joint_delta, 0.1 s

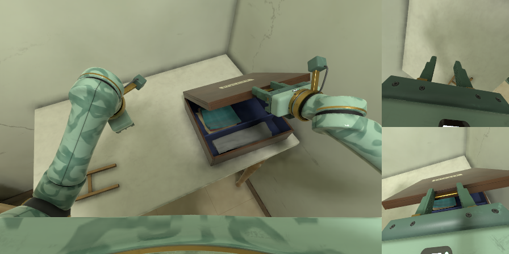R joints 14 52 -29 132 35 -62 55, 470 -209 287, 82 30 -49, 35 -94 0, 50. L joints 19 15 -25 127 74 -162 40, 415 202 228, 40 16 -90, -76 -49 -42, 40. Torso joints 446. Base. Head 0 58. Camera 103 0 669, 53 0 -85, 0 -100 0

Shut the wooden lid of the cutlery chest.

R413516522507418574501494 L499499500501500499501500 B500500500
